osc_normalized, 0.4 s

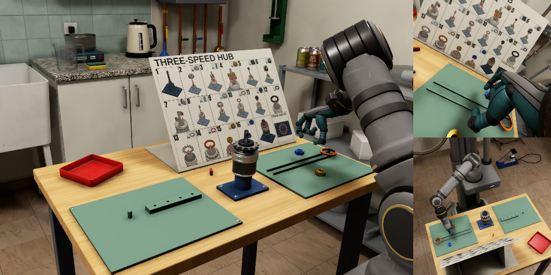R 501 -284 65, 0 27 -96, 99 -16 -4, 29, tips 13 11 91, 13 68 91, 5 36 62. Base. Camera -108 461 422, 76 -54 -36, -57 -82 3

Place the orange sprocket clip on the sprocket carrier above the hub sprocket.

[0.033, -0.492, -0.137, -0.008, 0.009, -0.094, 0.28, 0.000, 0.000, 0.000, 0.000, 0.000, 0.000, 0.000, 0.000, 0.000, 0.000, 0.000, 0.000]
